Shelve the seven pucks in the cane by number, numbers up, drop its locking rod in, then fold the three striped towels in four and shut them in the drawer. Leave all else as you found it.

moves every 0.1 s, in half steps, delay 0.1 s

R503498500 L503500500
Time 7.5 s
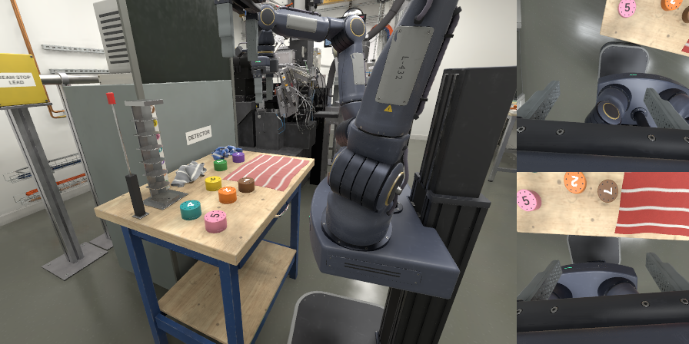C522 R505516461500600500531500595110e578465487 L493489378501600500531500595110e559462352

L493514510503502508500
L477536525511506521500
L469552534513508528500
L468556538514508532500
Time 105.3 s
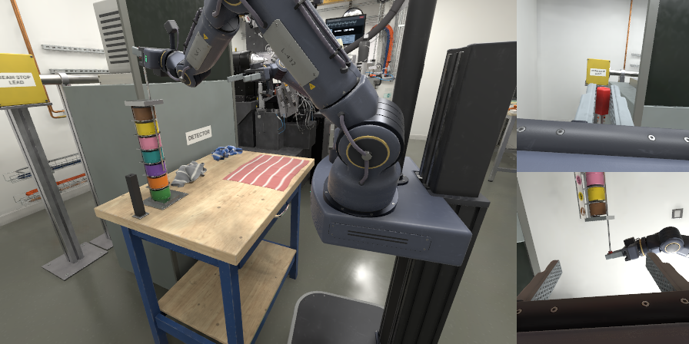C522 R477498507421515441560500420110e589531544 L410477454418474551553500585017e497460364

L500550497
L501550496
L503552497
L503548497
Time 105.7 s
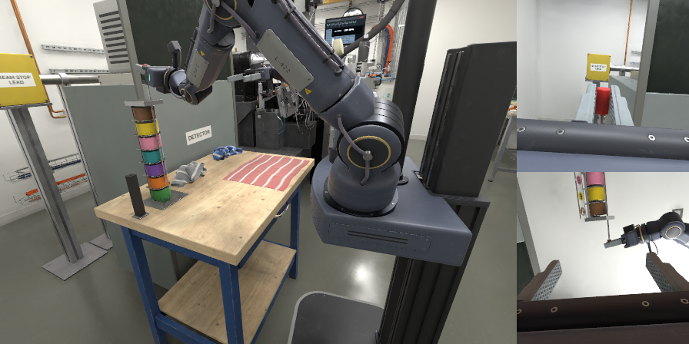C522 R477498507421515441560500420110e589531544 L410489455418474551553500585017e493464366

L503536497
L501528496
L501522496
L503520497
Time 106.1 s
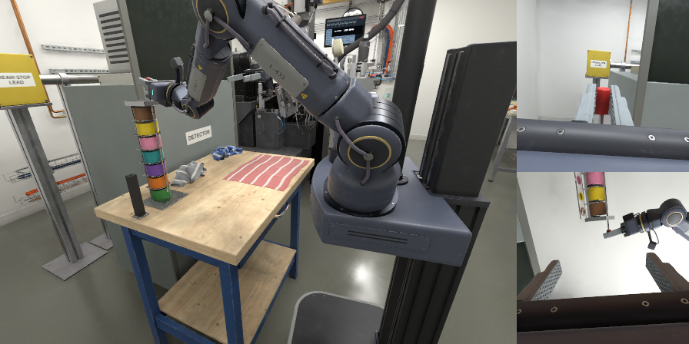C522 R477498507421515441560500420110e589531544 L410498455418474551553500585017e489468368

L503510497
hold
hold
L501504496
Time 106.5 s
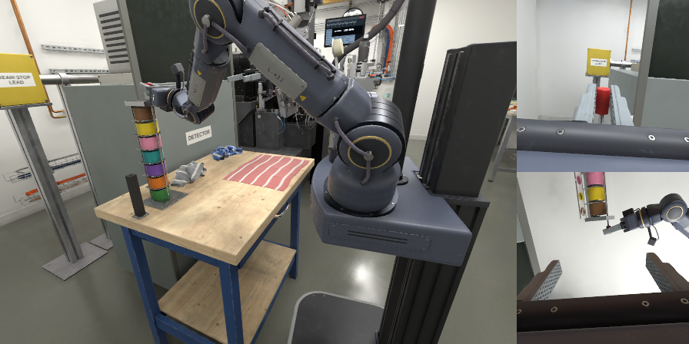C522 R477498507421515441560500420110e589531544 L410501455418474551553500585017e488469369

L501508496
L503510497
L503510497
L503510497
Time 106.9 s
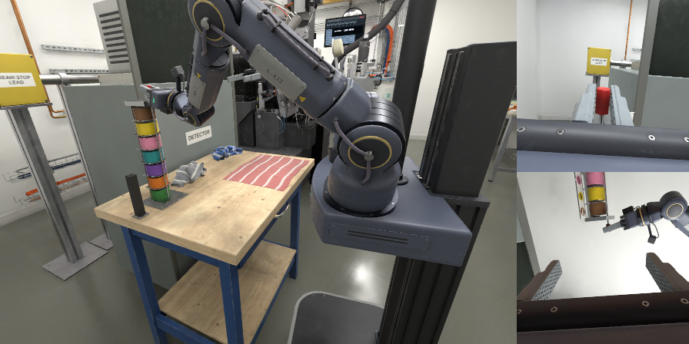C522 R477498507421515441560500420110e589531544 L410503455418474551553500585017e487470369

L501510496
hold
hold
L503498497
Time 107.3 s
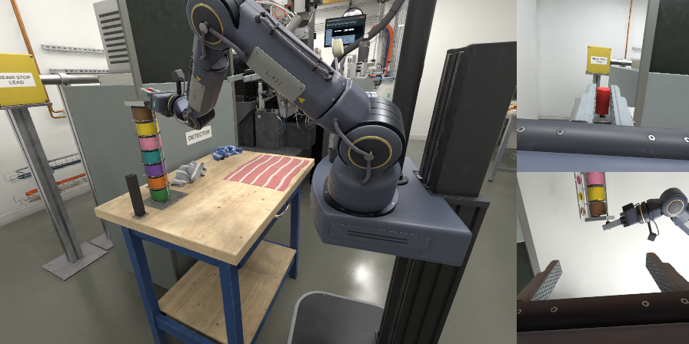C522 R477498507421515441560500420110e589531544 L410505455418474551553500585017e486471370

hold
L503498497500500500533
hold
hold
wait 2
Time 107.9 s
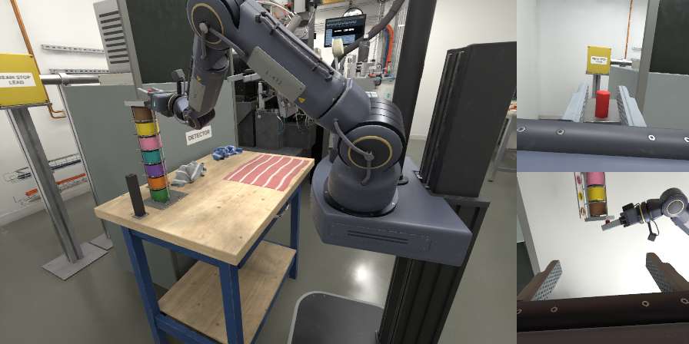C522 R477498507421515441560500420110e589531544 L410505455418474551553500585044e486471370

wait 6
L501498499
hold
hold
hold
R497508468513492498500e477494501 L535494480
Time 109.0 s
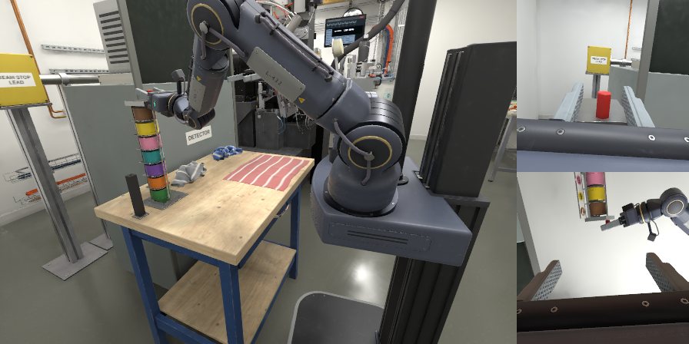C522 R477498507421515441560500420110e589531544 L410505455418474551553500585050e486471370

R493518439527482497500 L568488465500500500504e524470468
R496522428531478499500 L576484459500502497500
R499526434531478499500 L564488466497506494506
R500526438531478499500 L542488481494512486500
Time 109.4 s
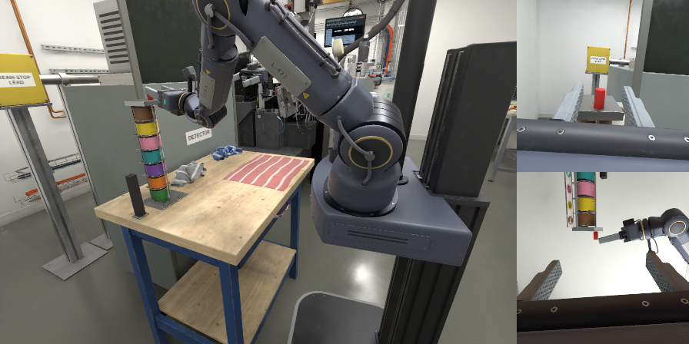C522 R476502497428526436568511428110e583528544 L421503449418475552554500584050e491466364

R502526439531478499500 L522492493492518476511
R506526443528478499500 L517494496489518471500
R508528447528478499500e463482496 L522498493486518471505
R512528451530478500500 L531500487486516471500
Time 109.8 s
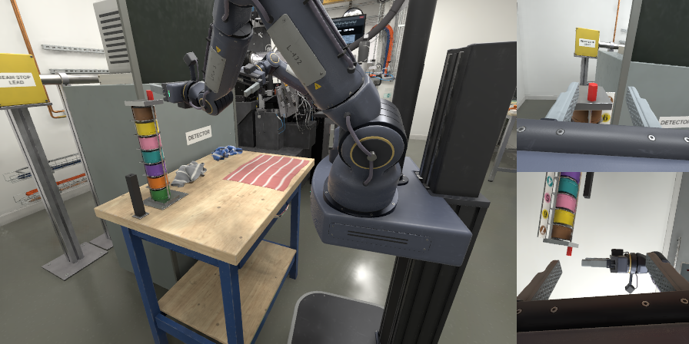C522 R476509483441543432581526447110e574521544 L428501447423494564564495577066e503456353

R514528453530476500500 L535504480485514470505
R518530457528476499500 L540504477483512468500
R517528461528476499500 L543508471482512470505
R520528467528476499500 L548512465482508470500
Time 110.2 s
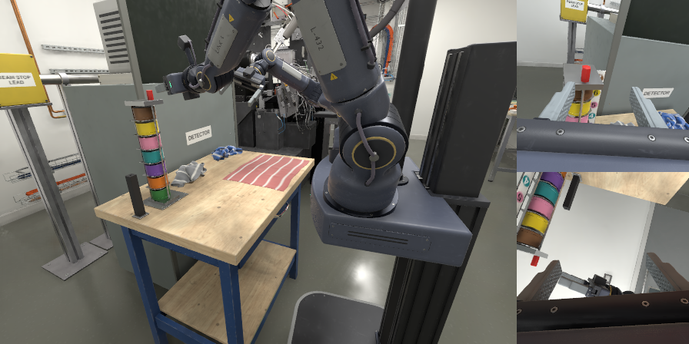C522 R478515474452557433588535466110e570517543 L434502444430516570569489572071e513451347

R521528468528476499500e470480491 L551514460480506468505
R523528472527476500500e470488491 L555512455477504468500
R524526476527474500500 L557514449477502468505
R528524482528474499500 L560516446477502468500
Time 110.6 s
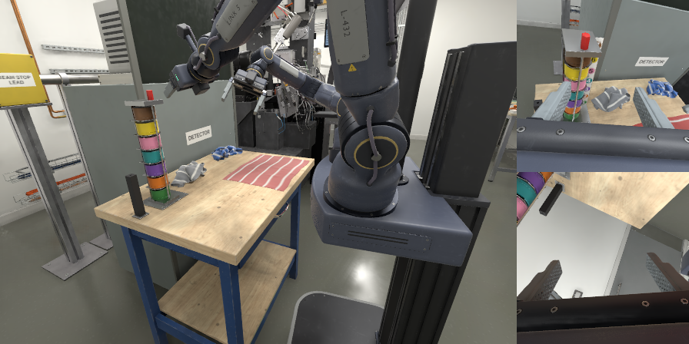C522 R482521467464570439592539490110e564513541 L445505435440542568569484570081e526447342

R528522485528476499500 L560516441476498470504
R528522487525476499500 L562516438476496473500
R529520492525474499500 L565514435476494473505
R531516496528474499500e481482491 L567514433475492471500
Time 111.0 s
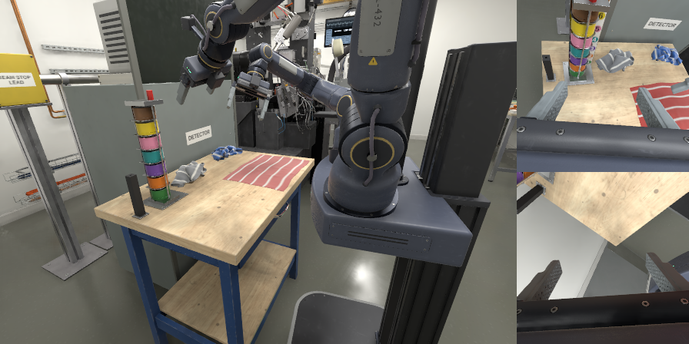C522 R489527464477583450591537520110e559506539 L460509421453567557563481575095e544445337

R531514499525474499500 L566512431475490474504
R533510503525474499500 L568510429475488474500
R534506507527474497500 L569508431475488474504
R537502510527474497500 L571504429475488474500
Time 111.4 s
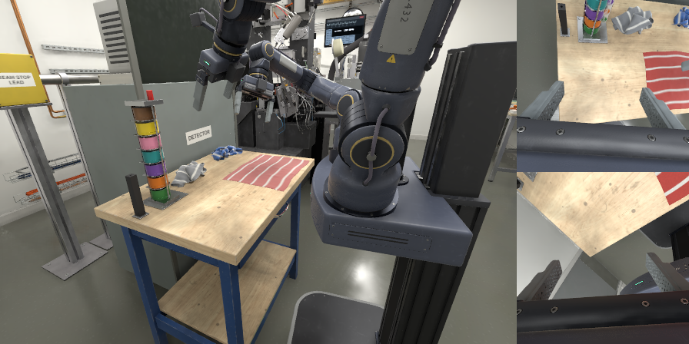C522 R495530464485591462586531541110e557503537 L472511408462583542555483582099e553445334

R537500513524474498500 L572502430476486476503
R540494515524472498500e498482493 L574500432475484477500
R543488518525472499500e512462490 L574500432474482478504
R545482519525472499500e535436486 L572496433474482478500
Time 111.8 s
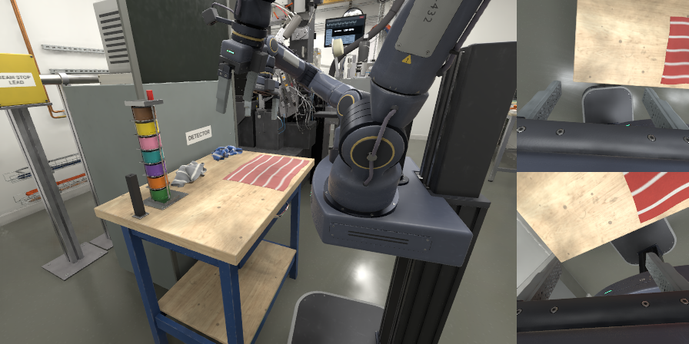C522 R503530467493597478575520563110e556497535 L488512393475594522543490590106e563447331

R549474523524472498500e553422481 L570494439478484480500
R553466525521472501500e567424477 L544496461487490488500
R559460522520470502500e577430475 L515498487494496495500
R566454520519468503500e584442477
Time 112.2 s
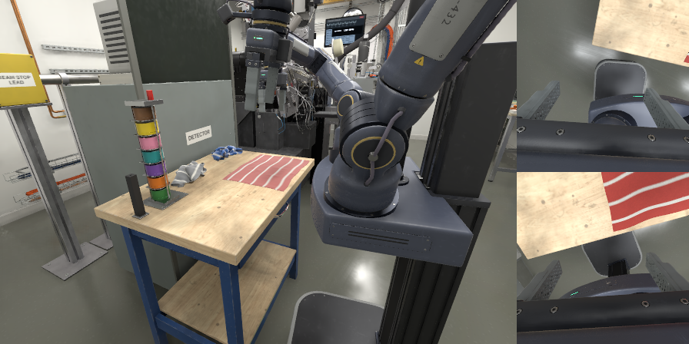C522 R515524473495600496557506582110e572478530 L501511381486599505531500595110e571449330

R569450517514468505500e586464484 L500500500
R571450511510468509500e574496500
R568454506506472511500
R543472504502482507500
